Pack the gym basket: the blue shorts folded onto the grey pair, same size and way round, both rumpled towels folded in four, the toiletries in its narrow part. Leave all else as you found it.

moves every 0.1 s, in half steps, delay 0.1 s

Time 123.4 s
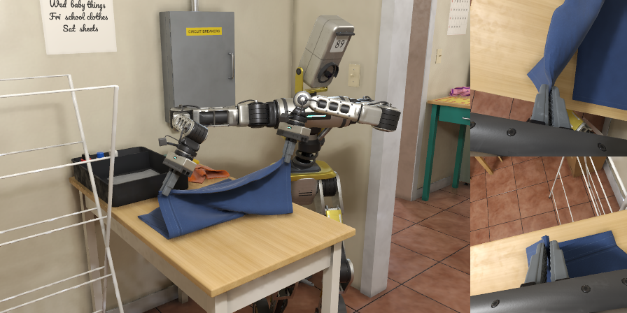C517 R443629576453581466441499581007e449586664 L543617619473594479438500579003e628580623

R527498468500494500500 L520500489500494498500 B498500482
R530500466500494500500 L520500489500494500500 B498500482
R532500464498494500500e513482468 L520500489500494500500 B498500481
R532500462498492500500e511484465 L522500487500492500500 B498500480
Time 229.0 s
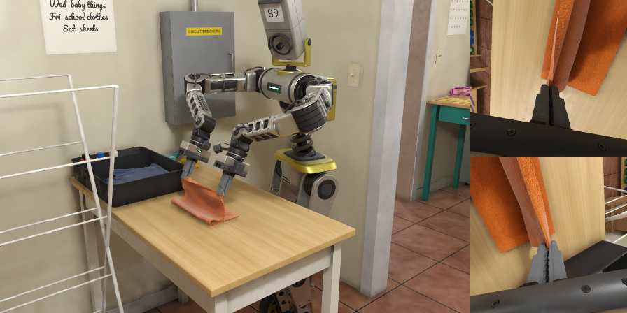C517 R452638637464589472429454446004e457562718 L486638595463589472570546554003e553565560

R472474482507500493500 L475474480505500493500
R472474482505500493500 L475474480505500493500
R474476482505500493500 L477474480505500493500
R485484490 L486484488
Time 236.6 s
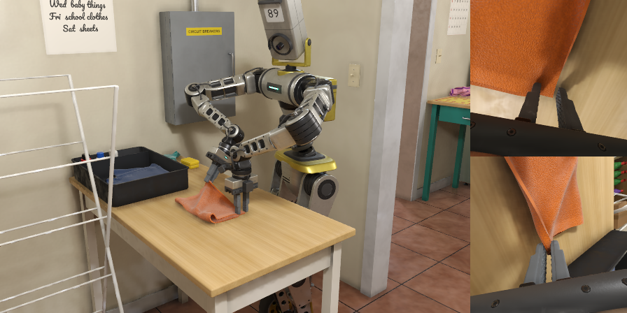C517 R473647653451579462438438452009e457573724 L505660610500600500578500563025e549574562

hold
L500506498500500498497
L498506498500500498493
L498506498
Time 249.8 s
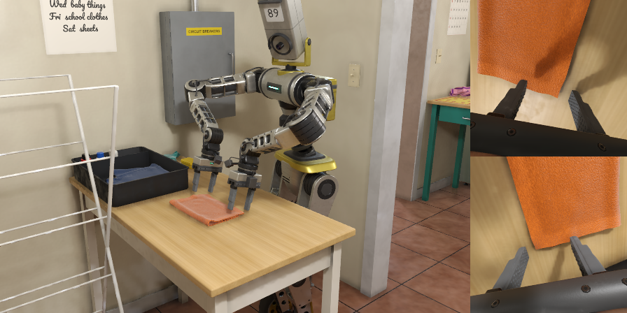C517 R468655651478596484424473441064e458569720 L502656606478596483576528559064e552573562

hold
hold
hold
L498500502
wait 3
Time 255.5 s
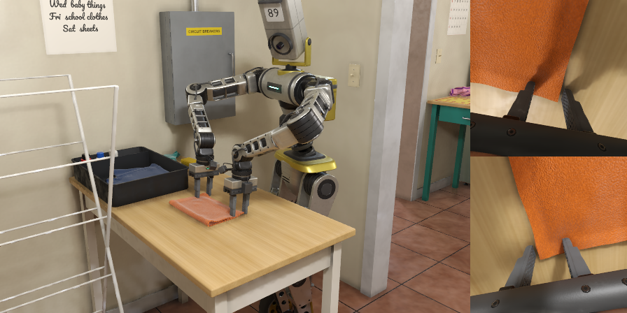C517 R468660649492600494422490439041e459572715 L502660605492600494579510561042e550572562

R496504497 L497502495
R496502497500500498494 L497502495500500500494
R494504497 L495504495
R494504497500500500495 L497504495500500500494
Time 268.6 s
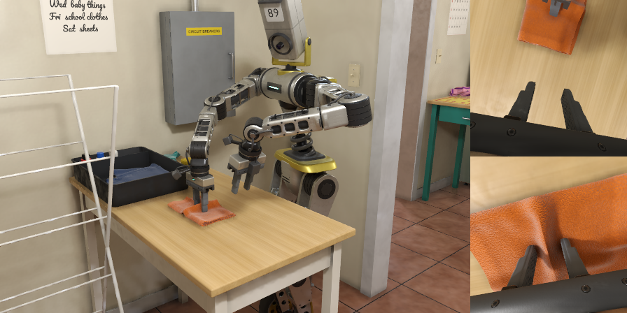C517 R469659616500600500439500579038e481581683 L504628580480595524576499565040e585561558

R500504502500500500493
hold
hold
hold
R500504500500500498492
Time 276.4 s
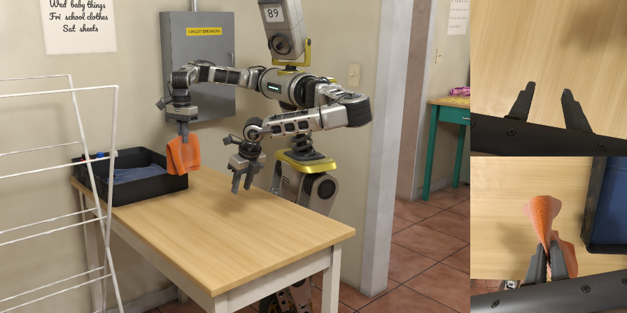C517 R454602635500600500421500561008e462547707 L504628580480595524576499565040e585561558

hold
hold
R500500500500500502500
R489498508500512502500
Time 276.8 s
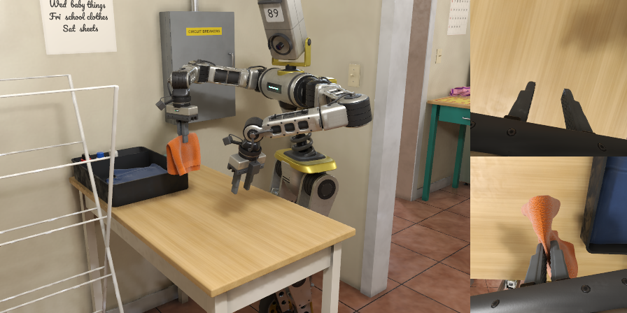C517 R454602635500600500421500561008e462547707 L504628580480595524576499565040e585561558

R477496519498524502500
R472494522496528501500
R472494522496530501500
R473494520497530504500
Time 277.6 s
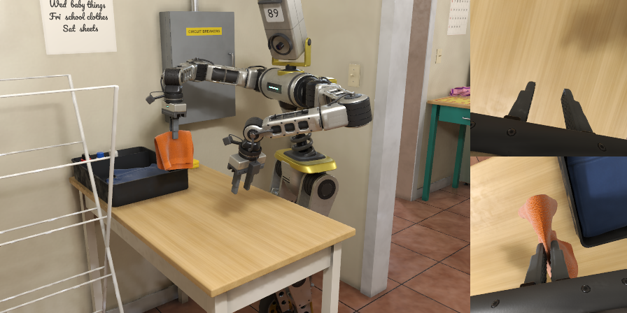C517 R444600643497600496449501586008e459546716 L504628580480595524576499565040e585561558

R472494522497532504500e497488518
R472494522498530502500e497494518
R470494522496532501500e497496520
R467498519496534501500
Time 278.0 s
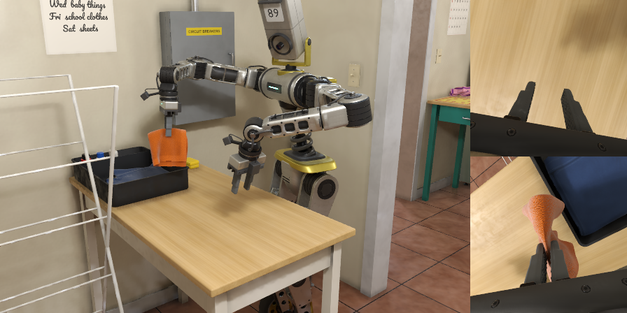C517 R438599647494600495467502594008e459545720 L504628580480595524576499565040e585561558

R461502516494534501500
R459504516492534501500
R459504516492534501500
R459502516493534503500
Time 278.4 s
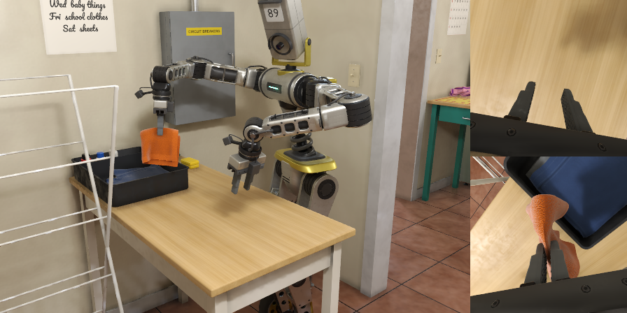C517 R429599651491599493495507600008e458546724 L504629580480595524576499565040e585561558

R459502516493534503500
R459504516492534501500
R459504516492534501500
R459504516494534501500
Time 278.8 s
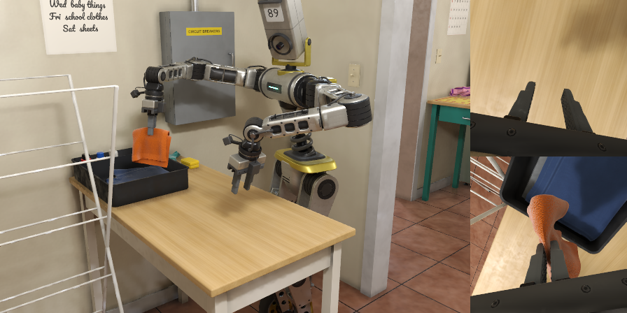C517 R420600655488599490520513597008e457547726 L504628580480595524576499565040e585561558

R459504516494534501500e501498504
R459502516491536503500
R459502516491534503500
R462516512490532502500
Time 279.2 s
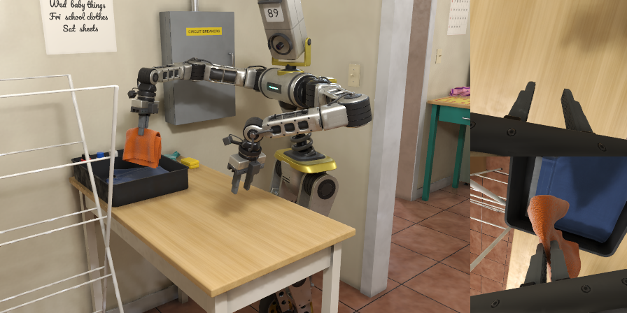C517 R412601658485598488541517590008e457547727 L504629580480595524576499565040e585561558

R460526508487530504500
R461530506485530506500
R463530506485530504500
R463528506485530504500
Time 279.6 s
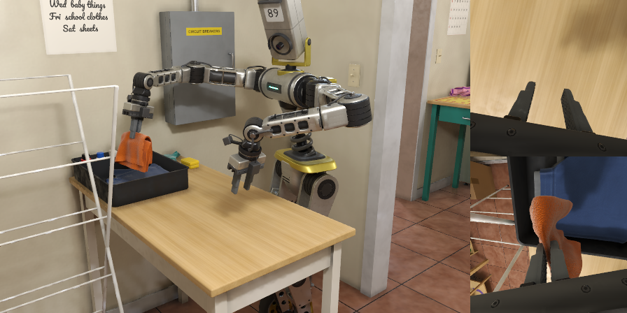C517 R402605660479596483562527573008e456551728 L504628580480595524576499565040e585561558

R463532504485528508500
R468544497483518516500
R479552491483506520500e498522526
R491534493488500514500
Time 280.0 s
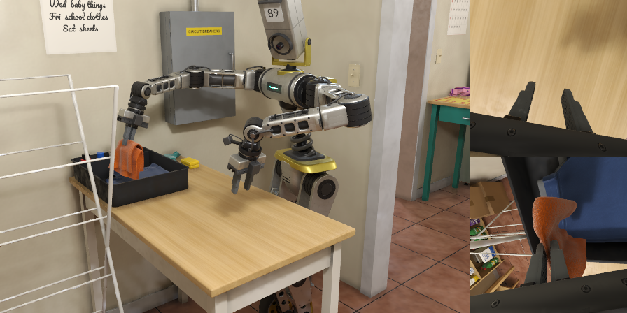C517 R395613661469592477573538557008e456556730 L504628580480595524576499565040e585561558

R498510498
hold
R500500498
hold
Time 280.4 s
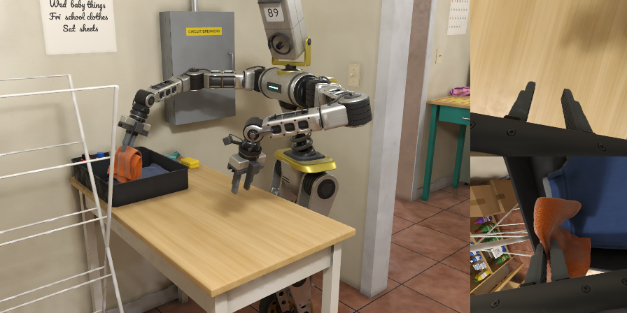C517 R394618660464589472570546555008e456558733 L504628580480595524576499565040e584561558

R500500500
hold
hold
hold
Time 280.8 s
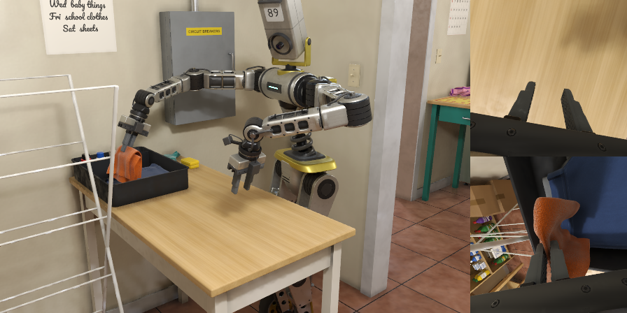C517 R394618660464589472570546555008e456558733 L504629580480595524576499565040e584561558

hold
hold
hold
hold
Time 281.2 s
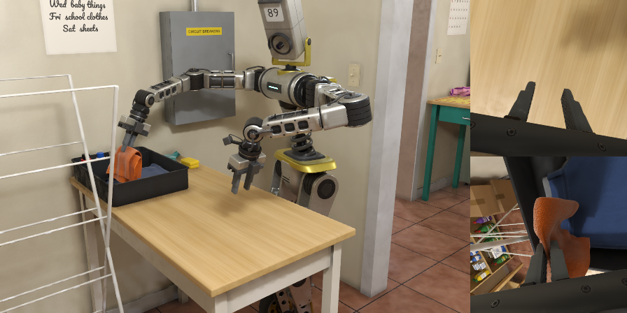C517 R394618660464589472570545555008e456558733 L504628580480595524576499565040e584561558

hold
hold
hold
hold
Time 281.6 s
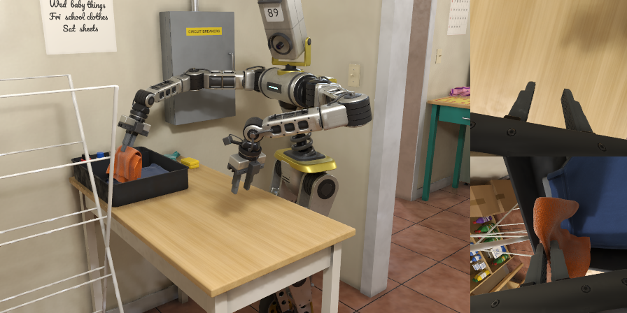C517 R394618660464589472570545555008e456558733 L504628580480595524576499565040e584561558

hold
hold
hold
hold
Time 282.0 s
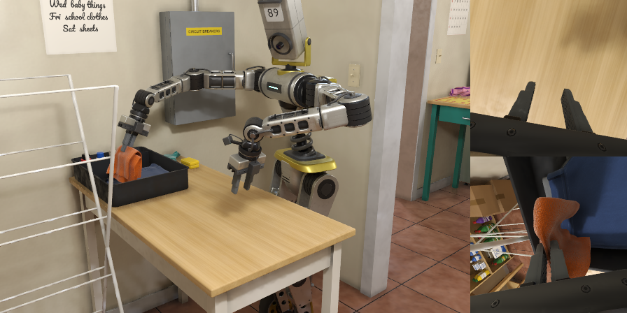C517 R394618660464589472570545555008e456558733 L504628580480595524576499565040e584561558

hold
hold
hold
hold
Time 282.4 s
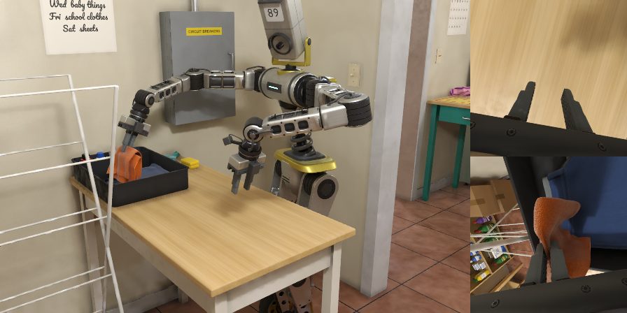C517 R394618660464589472570545555008e456558733 L504628580480595524576499565040e584561558

hold
hold
hold
hold
hold
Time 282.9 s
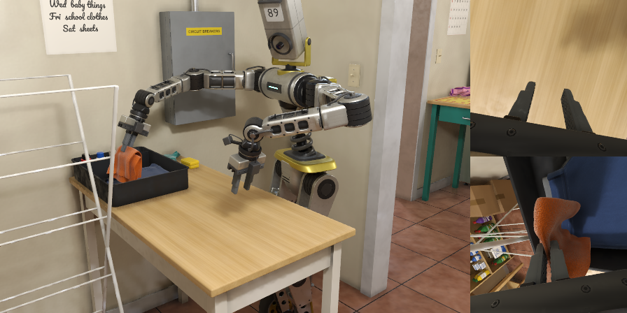C517 R394618660464589472570546555008e456558733 L504628580480595524576499565040e584561558

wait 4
R507512505495500503500
R514524512493500509500
R518532517493500509500
R520530515493500509500
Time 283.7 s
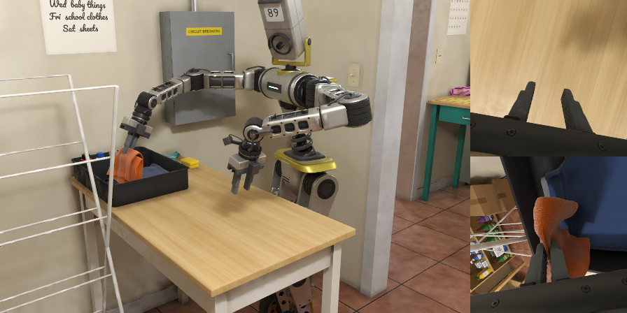C517 R395620661461587470569549554008e456559737 L504629580480595524576499565040e584561558

R522526516
R526522518497500504500
R527522520
R527524520498500502500
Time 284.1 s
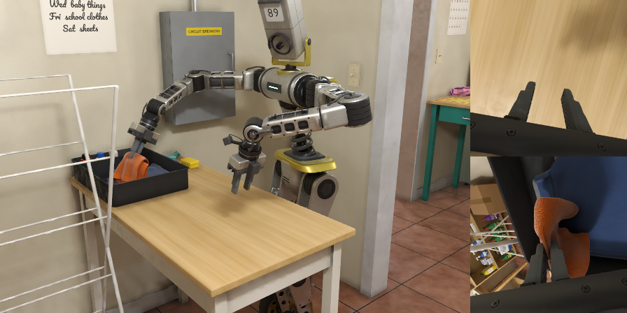C517 R400626665458584467567554552008e456561744 L504628580480595524576499565040e584561558

R524526518498500500500
R520526515500500498500
R516526513503500496500e501502506
R516526513503500496500
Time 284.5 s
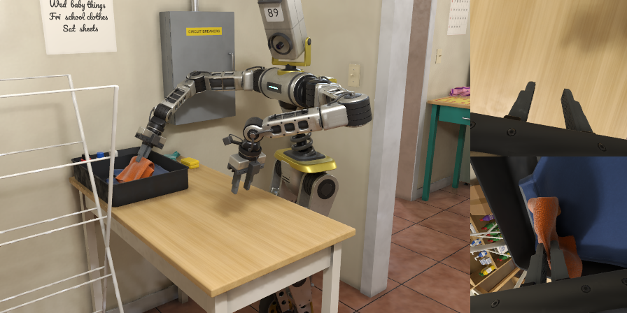C517 R405631669458584467567554552008e457563749 L504628580480595524576499565040e584561558

R518524513503500496500
R518526515503500496500
R516530515505500493500
R516534513507500491500
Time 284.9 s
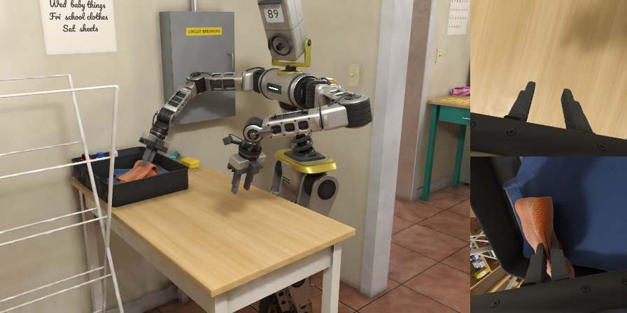C517 R409637672460586469568551553008e458564751 L504628580480595524576499565040e585562558

R517534511508500489500
R516534513510502487500
R514534512513500484500
R513532508515500482500
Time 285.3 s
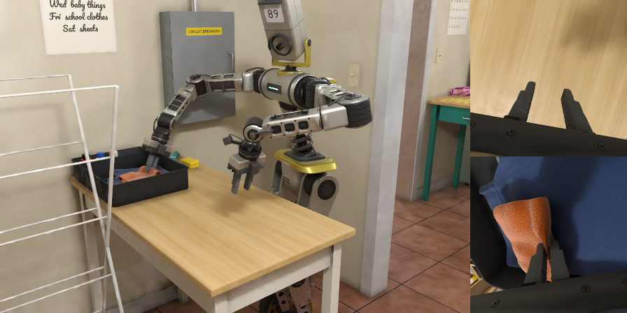C517 R412645675467591475572541555008e457566749 L504628580480595524576499565040e585562558

R507518505510500487500e497498479
hold
hold
hold
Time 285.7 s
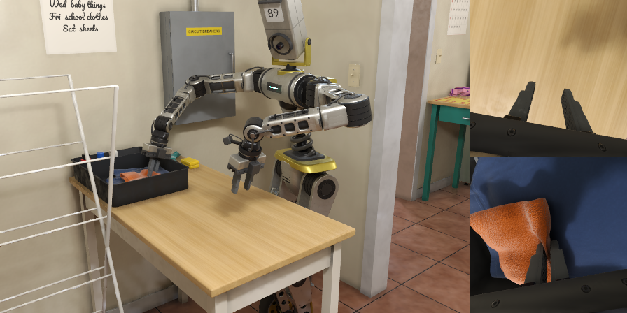C517 R414649676475595481575531558008e457567746 L504628580480595524576499565040e585561558

hold
R504502503502500498500
R511502508505500495500
R518502513505500493500
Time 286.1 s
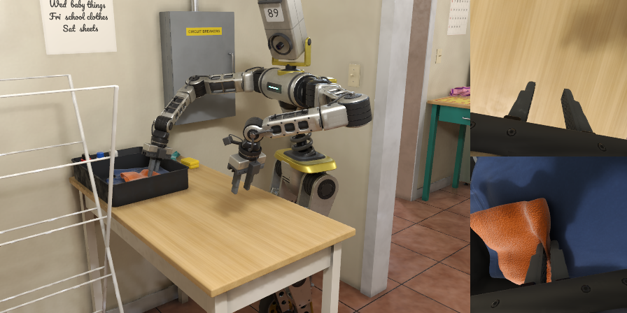C517 R415649676476595481575531558008e457567746 L504629580480595524576499565040e585561558

R522502516505500491500
R522502516507502491500
R522502516507500491500
R522502516507500491500
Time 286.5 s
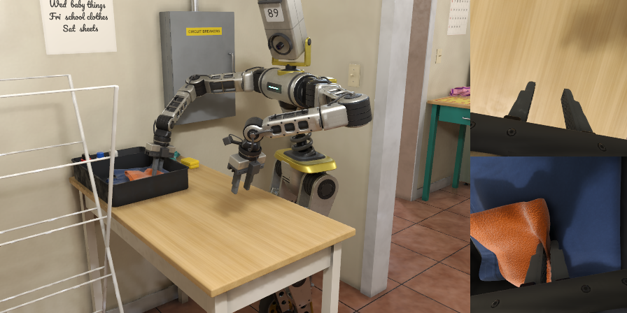C517 R419649679480597485577525559008e457566747 L504628580480595524576499565040e585561558

R515502510505500493500
hold
hold
hold
hold
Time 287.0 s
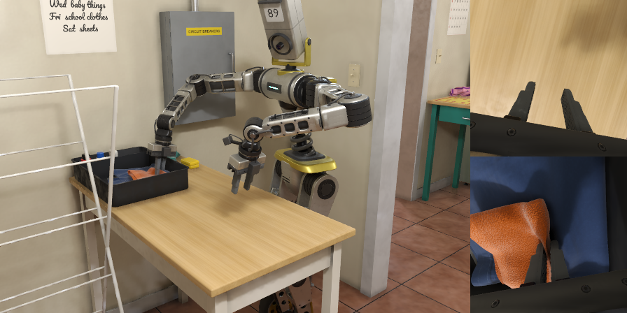C517 R421649681483598487578521560008e457566748 L504628580480595524576499565040e585561558

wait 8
R502502502503500496517
R504502503505500495500
R504502503505500493500
R502498500505500493531
R504498501505500495500
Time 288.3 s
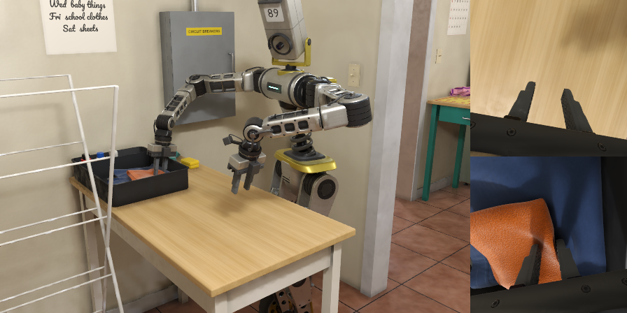C517 R422649682487599490578517560025e457566747 L504628580480595524576499565040e585561558

R504498503505500495500
R503496505503500494500
R506496503503500492500
R506498503505500493500
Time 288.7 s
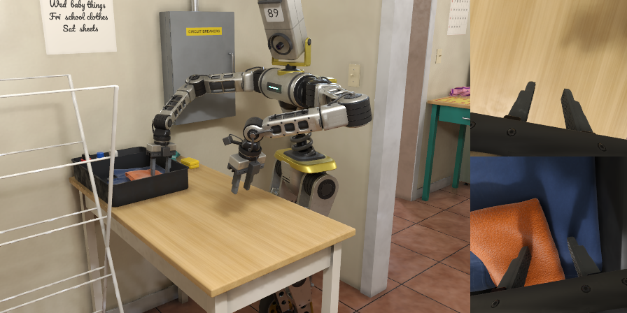C517 R422649682491599493579511561056e457566746 L504628580480595524576499565040e585561558

R506500503505500495500
R504500503
hold
hold
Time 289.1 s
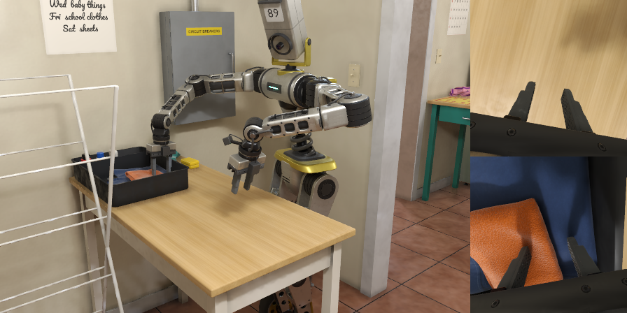C517 R423648683495600496579507561056e457566745 L504628580480595524576499565040e585561558

hold
R496472499
R492442501500498500490
R486424500500494502500e498460510
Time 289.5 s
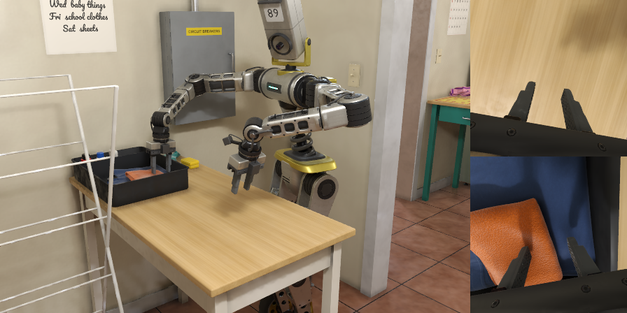C517 R423646683495600496579507561056e457565745 L504629580480595524576499565040e585561558

R482420499499488504500e502456510
R478418501499484506500e504460513
R478416501497484506500e503464509
R478416499497486506500
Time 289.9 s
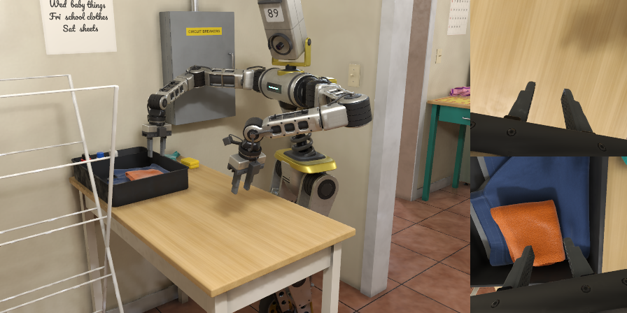C517 R419629683492600495574509567046e457556747 L504629580480595524576499565040e585561558

R480422501497486506500
R488454500
R496486499
hold
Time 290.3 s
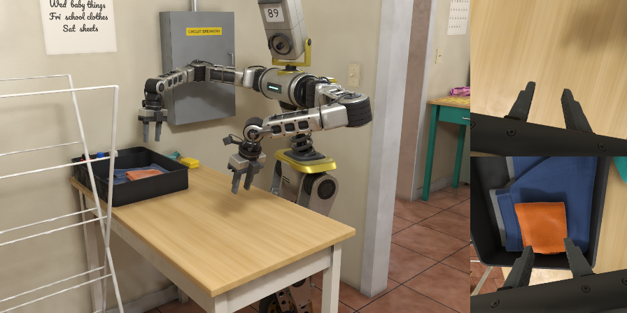C517 R416613683489599492567513573046e458551749 L504628580480595524576499565040e585561558

hold
R500500500 B499500500
B491500500
B476500500
B460500500
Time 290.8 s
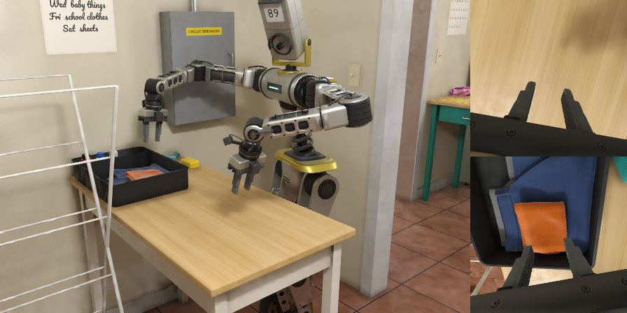C517 R416614683490599492567513573046e459551749 L504629581481595524576499565040e586561559

B450500500
B449500500
B455500500
B467500500
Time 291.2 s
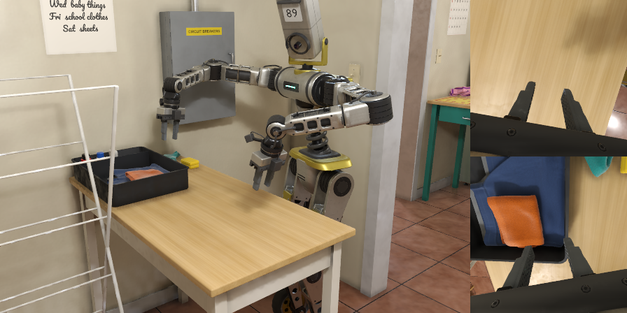C517 R435613691489599492567513573046e477551757 L523628589480595524576499565040e604561566

B484500500
hold
hold
hold
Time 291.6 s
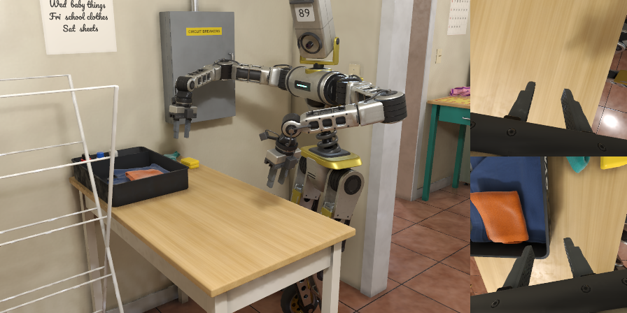C517 R444613694489599492567514573046e486551761 L532628592480595524576500565040e613561570

hold
hold
hold
R499506534497508508488
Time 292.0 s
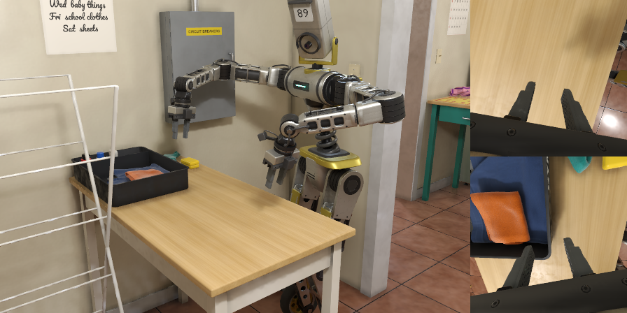C517 R443613694489599492567513573046e485551760 L531628592480595524576499565040e612561570

R499512571494514515500
R499514585491516519500
R499516583493518519500
R500516581493518517500
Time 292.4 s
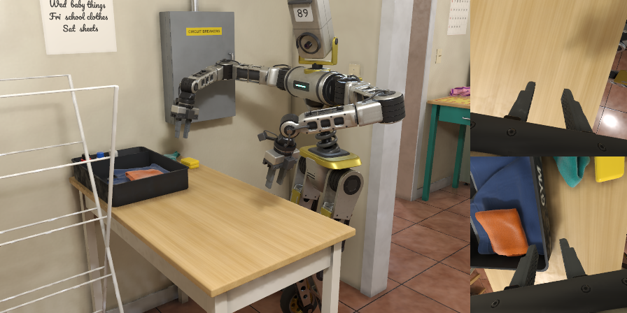C517 R443615706479597489571523567034e489552774 L531628592480595524576499565040e612561570

R500514581493518517500e543510573
R499514583493518517500e550510572
R498518581491516519500e552514567
R494532568489514521500e550526558
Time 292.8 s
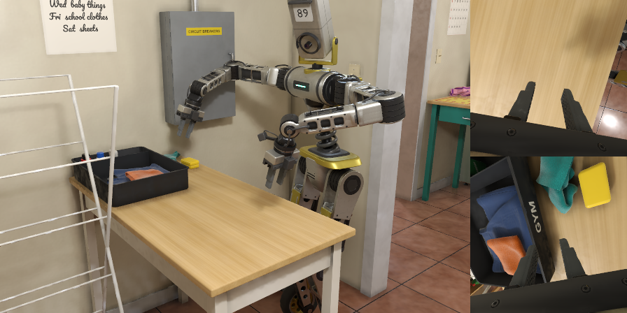C517 R442619724465593488575536555034e499554791 L531628592480595524576499565040e612561570

R490544553485514520500e545526547
R490552549483512520500
R490552549482512522500
R490552549482512522500
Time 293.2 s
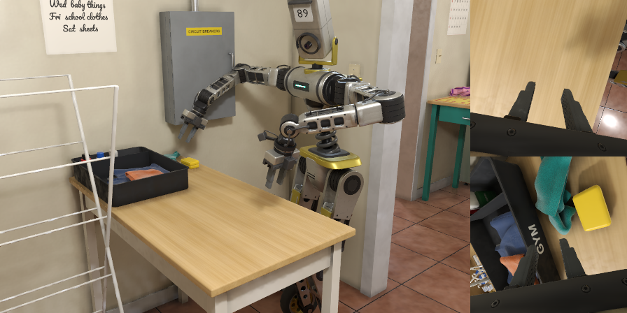C517 R440627737449584482574553542034e509560802 L531629592480595524576499565040e612561570

R489548545485512520500
R493530529490506513500
hold
R500500500
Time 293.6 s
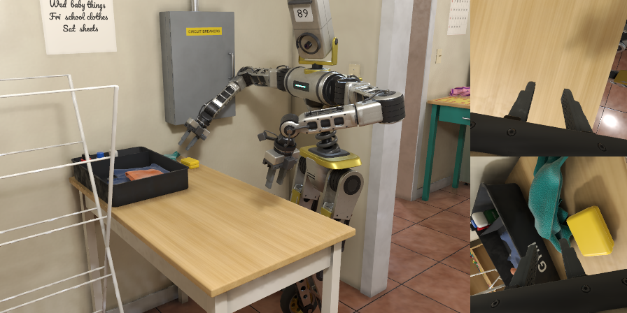C517 R438637746437575477568567530034e515563807 L531628592480595524576499565040e612561570

hold
R498502500500502500500
R486510496500506500500
R475520490500508500500
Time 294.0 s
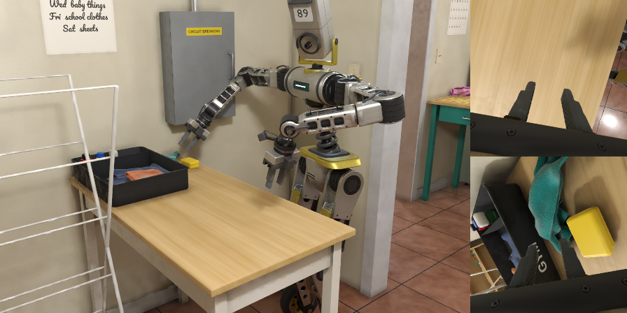C517 R438637746437574477568567529034e515563807 L531628592480595524576499565040e612561570

R472524488498508500500
R470524487496510499500
R470522487498510500500
R474522488498510498500
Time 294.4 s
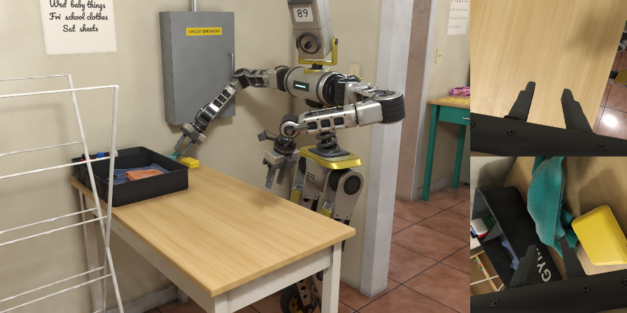C517 R432642744436574480570567524034e509565802 L531628592480595524576499565040e612561570

R485514494
hold
hold
hold
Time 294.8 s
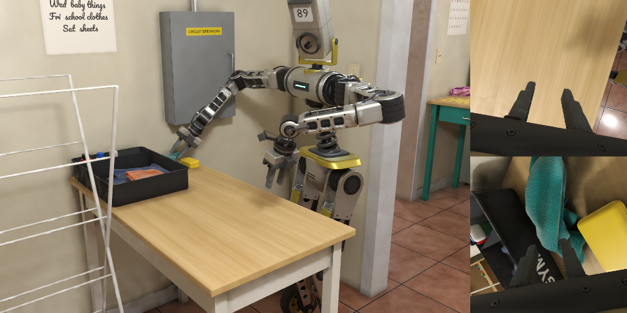C517 R429645742436575483572566520034e505567798 L531629592480595524576499565040e612561570

R492508499e500514498
R484516498500500502500e493516491
R484520496e492516489
R484516496
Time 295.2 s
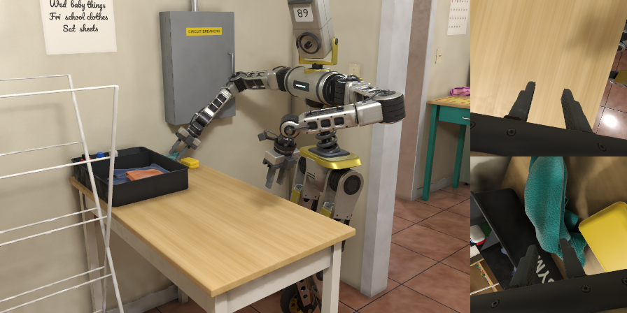C517 R428646742436575483572567520034e504569797 L531628592480595524576499565040e612561570

R492510499
hold
R500500500
hold
R500500500500500500497
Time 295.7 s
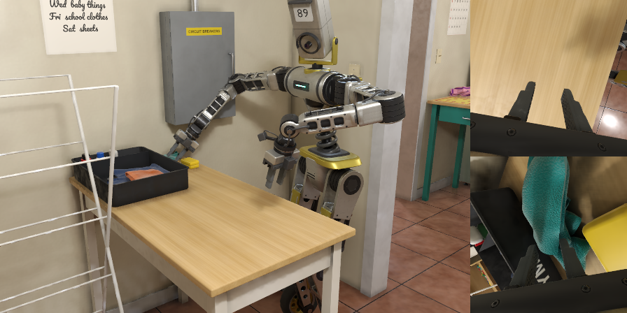C517 R425649741435574483571567520034e503571796 L531628592480595524576499565040e612561570

R500496500
R502494500
R502492502
R502492500500500500493
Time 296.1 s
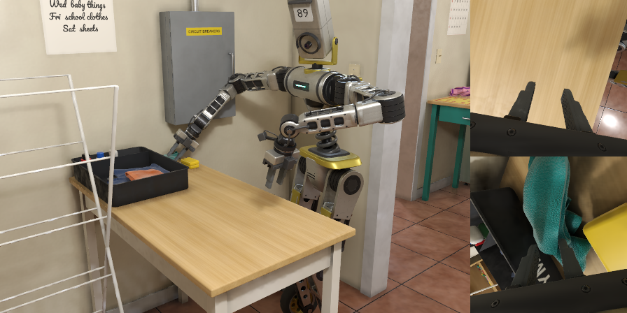C517 R425648741435574483571567520031e503570796 L531628592480595524576499565040e612561570

R502496500
R502500500500500500495
R504502501
R504504501500500500495
